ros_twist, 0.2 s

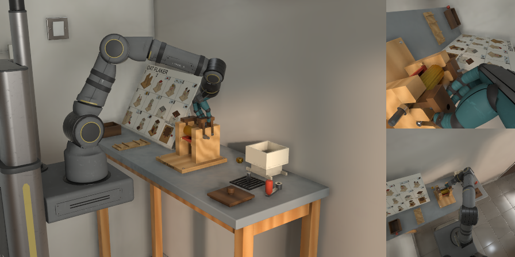R 469 -71 165, 30 1 -95, -5 100 0, 21, tips 12 22 104, 18 55 105, 3 56 105. Base. Camera -492 -1412 610, 54 79 -28, 83 -56 -1

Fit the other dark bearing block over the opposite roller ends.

twist: {linear: {x: 0.001, y: 0.000, z: -0.007}, angular: {x: 0.00, y: 0.00, z: 0.00}}
gripper: {position: 0.007}
thumb: {thumb_x: 0.000, thumb_y: 0.000, thumb_z: 0.000}
index: {index_x: 0.000, index_y: 0.000, index_z: 0.000}
middle: {middle_x: 0.000, middle_y: 0.000, middle_z: 0.000}
cmd_vel: {linear: {x: 0.000, y: 0.000}, angular: {z: 0.00}}
